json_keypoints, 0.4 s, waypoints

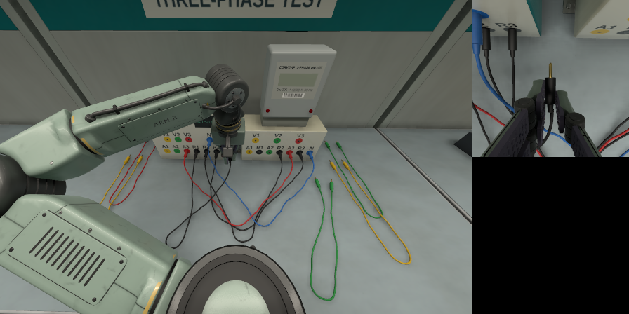R 599 19 118, 20 0 -98, 0 -100 0, 11. Base. Head 0 46. Camera 236 0 487, 70 0 -72, 0 -100 0
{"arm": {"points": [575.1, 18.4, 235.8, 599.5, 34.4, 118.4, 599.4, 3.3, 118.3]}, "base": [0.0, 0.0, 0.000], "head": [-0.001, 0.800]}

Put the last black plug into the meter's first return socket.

{"arm": {"points": [591.3, -80.0, 204.5, 616.4, -70.5, 87.1, 616.0, -90.6, 87.1]}}
